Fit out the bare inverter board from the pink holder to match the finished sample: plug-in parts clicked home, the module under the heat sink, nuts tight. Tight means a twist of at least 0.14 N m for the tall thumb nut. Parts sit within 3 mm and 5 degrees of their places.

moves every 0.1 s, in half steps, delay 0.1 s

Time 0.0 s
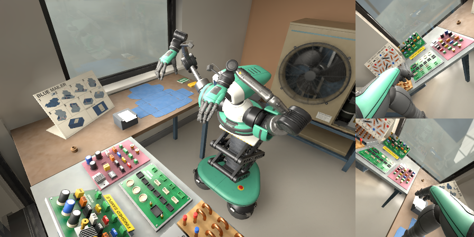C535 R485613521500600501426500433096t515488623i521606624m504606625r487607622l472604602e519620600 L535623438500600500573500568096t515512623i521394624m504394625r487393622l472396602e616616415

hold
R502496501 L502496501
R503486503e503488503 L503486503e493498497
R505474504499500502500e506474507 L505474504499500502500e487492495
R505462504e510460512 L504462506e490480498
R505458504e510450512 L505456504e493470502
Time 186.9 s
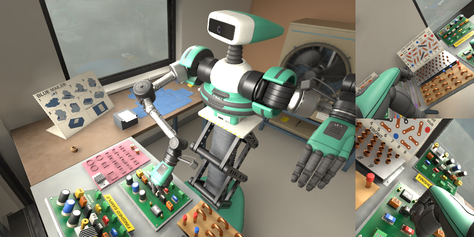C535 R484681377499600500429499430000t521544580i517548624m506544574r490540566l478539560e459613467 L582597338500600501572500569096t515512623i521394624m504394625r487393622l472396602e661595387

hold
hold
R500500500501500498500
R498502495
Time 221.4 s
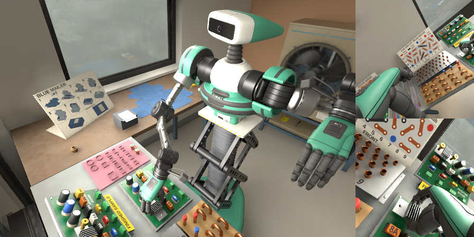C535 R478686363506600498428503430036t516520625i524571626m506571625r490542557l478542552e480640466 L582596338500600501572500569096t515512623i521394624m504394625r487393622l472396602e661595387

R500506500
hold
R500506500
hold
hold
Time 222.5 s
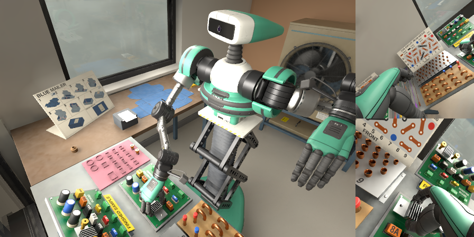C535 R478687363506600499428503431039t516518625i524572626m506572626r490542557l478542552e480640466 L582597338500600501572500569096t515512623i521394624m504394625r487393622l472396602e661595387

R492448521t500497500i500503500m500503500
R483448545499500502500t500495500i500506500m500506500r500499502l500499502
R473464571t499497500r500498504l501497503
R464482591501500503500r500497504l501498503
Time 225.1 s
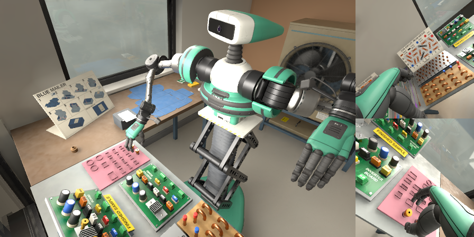C535 R445683448500600501429500430050t515514625i524579626m506579626r490540566l479539559e465606546 L582596338500600501572500569096t515512623i521394624m504394625r487393622l472396602e661595387

R498526499t500504499i499498499m500498499
R498528499t501509498i499495499m500496499r500501498l500500499
R500522500t500503500i500496500m500496500r500501500l500500501
Rt500501500i500498500m500498500
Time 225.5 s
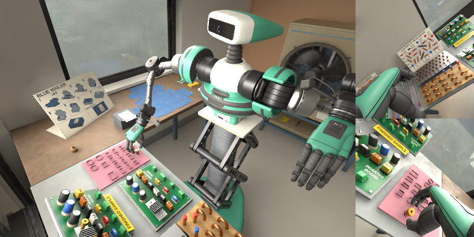C535 R445688448500600501429501430032t515524624i523571625m506572625r490540565l479539559e465610545 L582597338500600501572500569096t515512623i521394624m504394625r487393622l472396602e661595387

Rt500505499i500497499m500497499r500500499l500500499
Rt500499500i500499500m500499500r500499500l500499500
Rt500503500i500497500m500498500l500500499
Rt500499501i500500501r500500501l500500501
Rt500503500i500496500m500496500
Rt500503500i500496500
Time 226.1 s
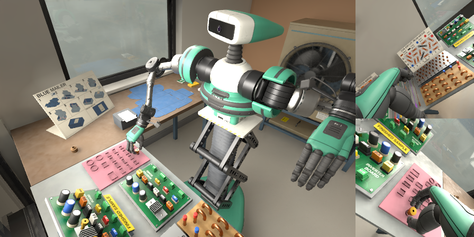C535 R445689448500600501429501430025t515527624i524567625m506567625r490540566l478539559e465610545 L582597338500600501572500569096t515512623i521394624m504394625r487393622l472396602e661595387

Rt500504500i500495500m500496500
Rt500504500i500495500m500496500
Ri500495500m500496500
Rt500499500i500499500m500496500
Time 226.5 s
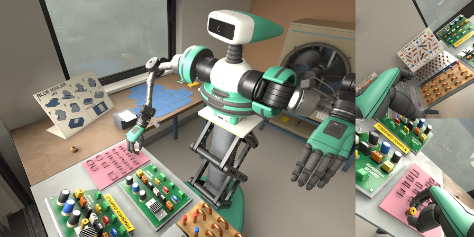C535 R445689448500600501429501430017t515530624i524562626m506563625r490540566l478539560e465610545 L582597338500600501572500569096t515512623i521394624m504394625r487393622l472396602e661595387

Ri500501500m500496500
Rt500502499i500498499m500501500
Rt500507499i499496499m500500499r500500498l501500499
R500496500t500506499r500500497l501500497
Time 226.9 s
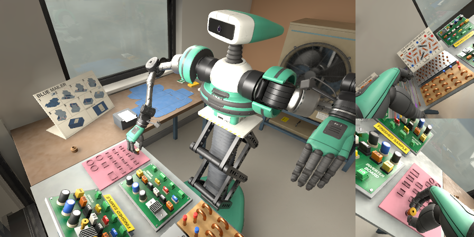C535 R445688448500600501429500430016t515529624i524561626m506560625r490540566l478539560e465610545 L582597338500600501572500569096t515512623i521394624m504394625r487393622l472396602e661595387

R501470498m500498499r500500497
R502438494r500500497l500500498
R508418484i500496499r500501498l500501498
R516416468r500501498
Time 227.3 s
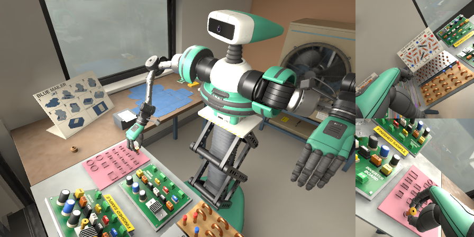C535 R445683447500600501429501430015t515531624i523561626m506560625r490540563l479539557e465607545 L582596338500600501572500569096t515512623i521394624m504394625r487393622l472396602e661595387

R528432442500500500500
R537450420e485578437
R543474403
R548488396
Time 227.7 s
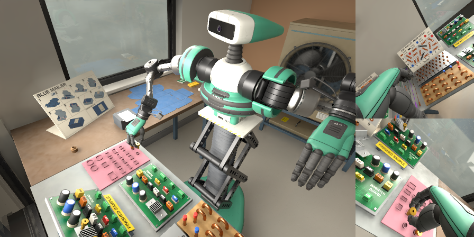C535 R450669437500600500428500430014t515531624i524560626m506560625r490541561l479540555e463613539 L582596338500600501572500569096t515512623i521394624m504394625r487393622l472396602e661595387

R552498391
R550498390
R550500390
R550500390
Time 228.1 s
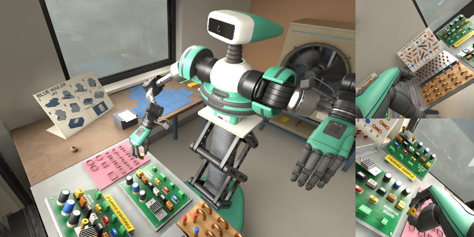C535 R459668415500600501428500430014t515531624i524560626m506560625r490541561l479540555e462632516 L582597338500600501572500569096t515512623i521394624m504394625r487393622l472396602e661595387

R550500390499502502500e520526377
R550500390e525514381
R550498390e530506385
R552498391498500499500e537500390
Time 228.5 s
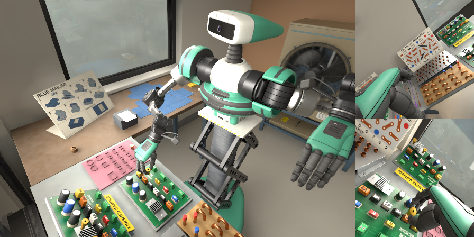C535 R470668390499600501428500431014t515531624i524560626m506560625r490541561l479540555e468638485 L582596338500600501572500569096t515512623i521394624m504394625r487393622l472396602e661595387

R549500392e542494394
R548504394e546488400
R544516401e548486413
R538532416497502501500t502504499e548488428
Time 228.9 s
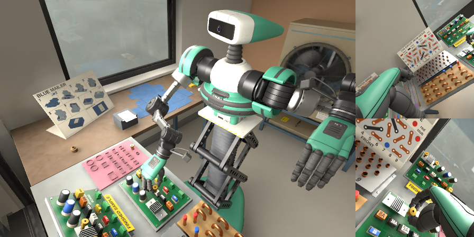C535 R479668371499600501428500431014t515531624i524560626m506560625r490541561l479540555e474637469 L582597338500600501572500569096t515512623i521394624m504394625r487393622l472396602e661595387

R524548441
R513554466
R502540488
R500518500
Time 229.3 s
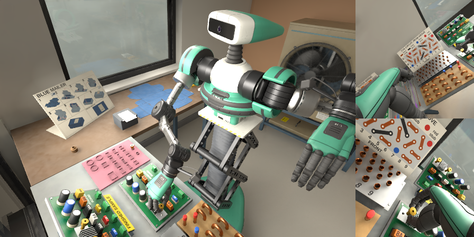C535 R484676357498600501427499431014t516530624i524560626m506560625r490541561l479540555e482635457 L582597338500600501572500569096t515512623i521394624m504394625r487393622l472396602e661595387

hold
hold
hold
R498502499499500497500
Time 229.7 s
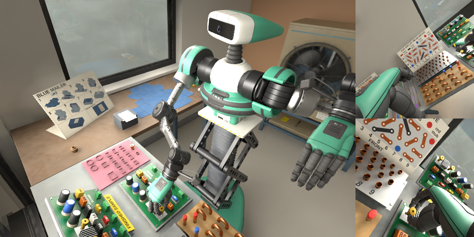C535 R484678357498600500427499431014t516530624i524560626m506560625r490541561l479540555e483636458 L582596338500600501572500569096t515512623i521394624m504394625r487393622l472396602e661595387

R497504501497500497500
R497506501
R497508501
R500508500t500505499m500499500
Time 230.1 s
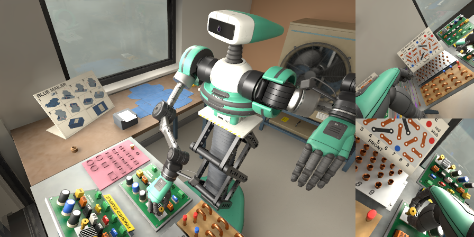C535 R484679357500600499427499431014t516530624i524560626m506560625r490541561l479540555e483637459 L582596338500600501572500569096t515512623i521394624m504394625r487393622l472396602e661595387

R502508501
R502508501
hold
hold
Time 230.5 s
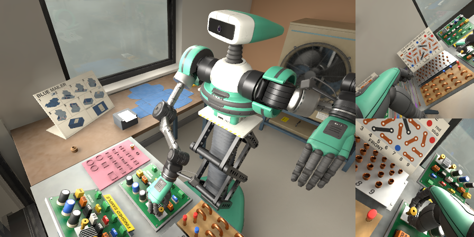C535 R484680357500600499427499431014t515531624i524560626m506560625r490541561l479540555e483637459 L582596338500600501572500569096t515512623i521394624m504394625r487393622l472396602e661595387

hold
R500494500
R500488500
R501492498
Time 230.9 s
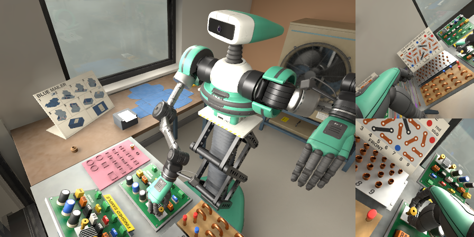C535 R484680357500600499427499431014t515531624i524560626m506560625r490541561l479540555e483637459 L582597338500600501572500569096t515512623i521394624m504394625r487393622l472396602e661595387

R503500499503500499500
hold
R500500500
hold
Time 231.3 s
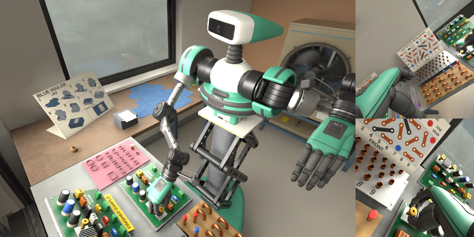C535 R484679357500600500427500431014t515531624i524560626m506560625r490541561l479540555e483636458 L582597338500600501572500569096t515512623i521394624m504394625r487393622l472396602e661595387

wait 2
R500500500
R500502500
R500504500
R500506500
R500508500
R500508500
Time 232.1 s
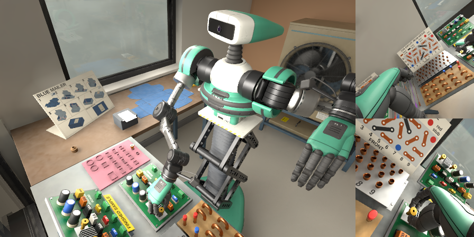C535 R484680357500600500427500431014t515531624i524560626m506560625r490541561l479540555e483636458 L582597338500600501572500569096t515512623i521394624m504394625r487393622l472396602e661595387

hold
R500500500497500501500
hold
hold
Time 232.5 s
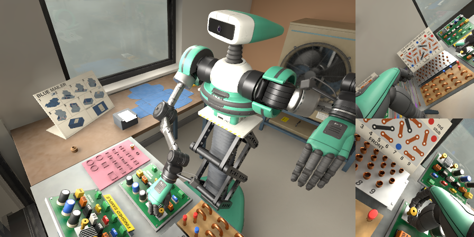C535 R484681357500600499427499432014t515530624i524560626m506560625r490541561l479540555e484637458 L582596338500600501572500569096t515512623i521394624m504394625r487393622l472396602e661595387

R500502500t501503499i499497499m500499500
Rt500501500i500499500m500499500
Rt500499500i500501500m500501500
R496500500500498500500t500499500i500502500m500502500
R476492506502488501500t500498500i500502500m500503500
R460486509501478503500t500498500i500503500m500503500
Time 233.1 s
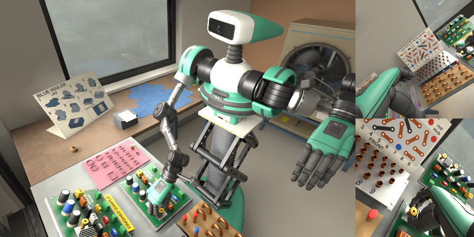C535 R484681357500600499428499431018t515529625i524561626m506562625r490541561l479540555e483637459 L582597338500600501572500569096t515512623i521394624m504394625r487393622l472396602e661595387

R478486490501474503500t500498500i500503500m500503500
R512494468500472500500
R543498465500472500500
R558498481498470499500m500501500e505494491
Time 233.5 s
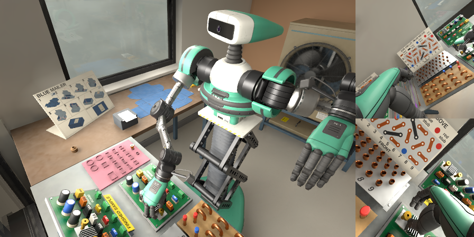C535 R481680355499600500442500419027t509522625i524565626m506565625r490541561l479540555e480635459 L582596338500600501572500569096t515512623i521394624m504394625r487393622l472396602e661595387

R553498507498470499500t509505500e491504514
R527500530500472500500t506506499i500501500r500500501e477508534
R494502545500480500500t501503500r500500502l500500502e468512546
R467500541500486500500l500499503e464504544
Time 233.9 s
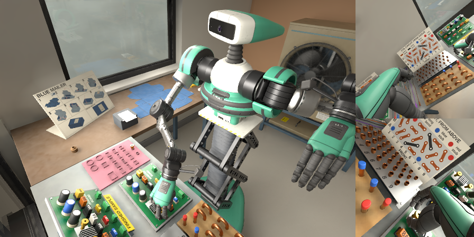C535 R489679357499600499460499408025t516527624i524565626m507569626r490541562l479540556e477636463 L582597338500600501572500569096t515512623i521394624m504394625r487393622l472396602e661595387

R445500526t499501500r500500502
R441502510501498498500m499490498r500500502
R452500491i498495499m499492498
R476500472i498494498m500498499
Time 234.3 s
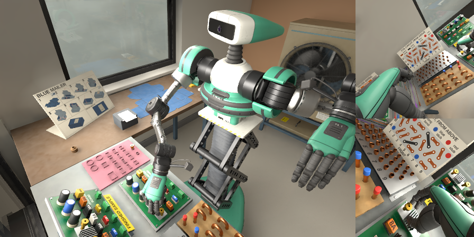C535 R480680360499600499464499407024t515528624i525568626m506565625r490541564l478539558e473635467 L582597338500600501572500569096t515512623i521394624m504394625r487393622l472396602e661595387

R509498459i499499499m500501500r500499501l500500501
R536500460
R554500475r500500501
R558500494500500500500
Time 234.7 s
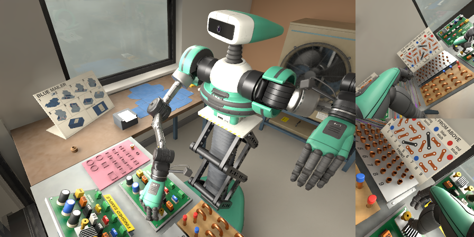C535 R482680354499600500463500407026t507524624i523566625m506565625r490540565l478539559e476633461 L582596338500600501572500569096t515512623i521394624m504394625r487393622l472396602e661595387

R550500515t511506500
R525498531t510509499
R491500541t502502500
R464500538t499500500
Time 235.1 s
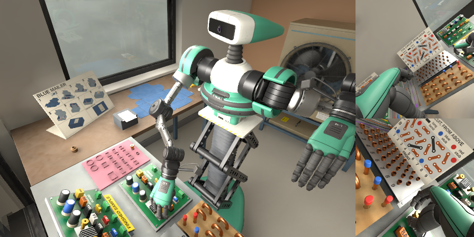C535 R490680357499600500463499407022t517529624i523566625m506566625r490540566l478539559e478636462 L582597338500600501572500569096t515512623i521394624m504394625r487393622l472396602e661595387

R443500526
R438502511m498491497e478488513
R452504491i499495500m499492498e490484492
R477502470i499493499m500499499e505484474
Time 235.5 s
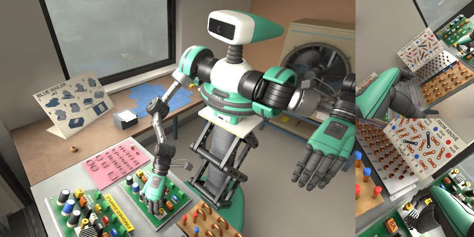C535 R480680360499600500463500407024t515528624i524568625m506566625r490540566l478539559e474636467 L582597338500600501572500569096t515512623i521394624m504394625r487393622l472396602e661595387

R511500459i500498500m500501500e519488462
R536498460
R552500477i500501500m500501501
R558498494
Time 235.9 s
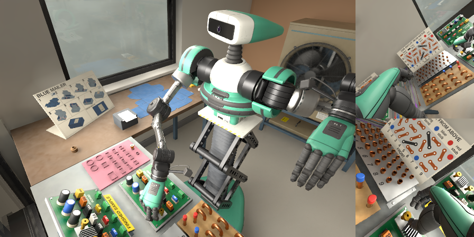C535 R482680354499600501463500407027t507524624i524565625m506566625r490540566l478539559e476633461 L582597338500600501572500569096t515512623i521394624m504394625r487393622l472396602e661595387

R550498515t511507500
R526500529t509509499
R489502541t502502500
R464500538t499500500
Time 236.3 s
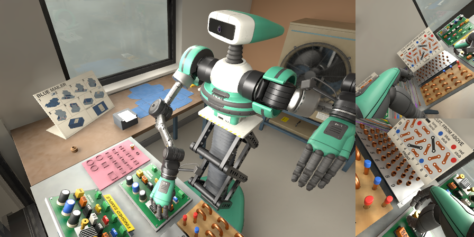C535 R490680357499600500463499407022t517529624i524566625m506566626r490540566l478539559e478635462 L582597338500600501572500569096t515512623i521394624m504394625r487393622l472396602e661595387

R445500526t498499500m500497499
R441502510m499491497
R452502491m500492497
R477500470i499493499m500499500
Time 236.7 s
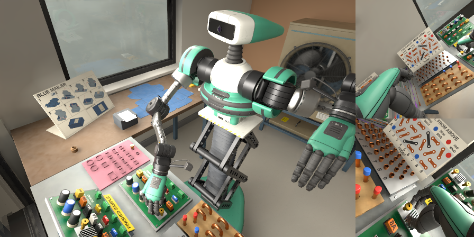C535 R480680360499600500463500407024t515528624i524568626m506566625r490540566l478539559e474636467 L582597338500600501572500569096t515512623i521394624m504394625r487393622l472396602e661595387

R511498459i500498500
R534498461
R552500477i500501500
R558500494
